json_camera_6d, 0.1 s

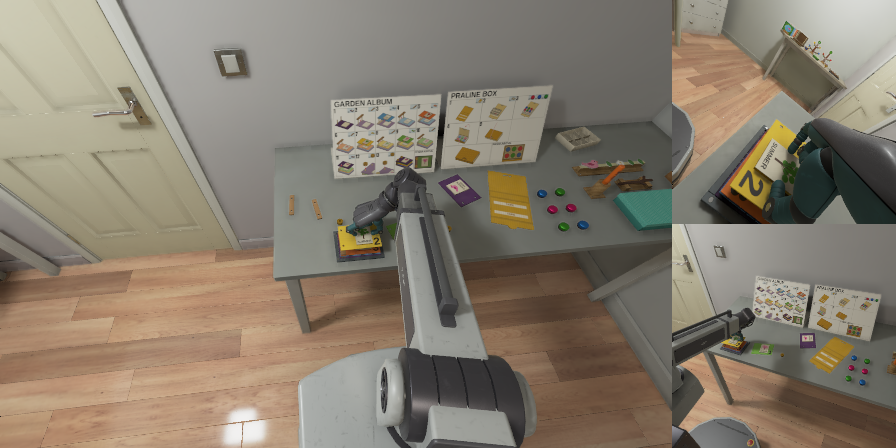R 91 35 962, -1 61 80, -99 11 -9, 19, tips 17 21 105, 16 79 106, 7 32 70, -8 29 64, -17 31 56. Base. Camera 864, 0 -57 -82
{"arm": {"position": [0.091, 0.035, 0.962], "rotation": [0.138, 0.789, -0.599, -0.990, 0.106, -0.088], "gripper": 0.019, "thumb": [0.017, 0.021, 0.105], "index": [0.016, 0.079, 0.106], "middle": [0.007, 0.032, 0.070], "ring": [-0.008, 0.029, 0.064], "little": [-0.017, 0.031, 0.056]}, "base": [0.000, 0.000, 0.000]}

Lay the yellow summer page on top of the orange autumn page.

{"arm": {"position": [0.091, 0.037, 0.966], "rotation": [0.130, 0.790, -0.599, -0.992, 0.100, -0.083], "gripper": 0.004, "thumb": [0.017, 0.029, 0.102], "index": [0.017, 0.069, 0.103], "middle": [0.007, 0.032, 0.071], "ring": [-0.009, 0.029, 0.063], "little": [-0.017, 0.031, 0.057]}, "base": [0.000, 0.000, 0.000]}
